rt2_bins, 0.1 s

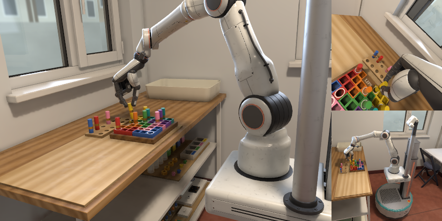R 660 -172 125, -9 -3 -100, 95 29 -9, 4, tips 21 49 176, 23 84 177, 9 64 89, -14 60 80, -31 59 72. Base. Camera -63 840 426, 46 -85 -27, -89 -46 -5

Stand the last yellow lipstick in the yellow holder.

0 128 128 128 128 129 128 255 128 128 128 128 128 128 128 128 128 128 128 128 128 128 128 128 128 128
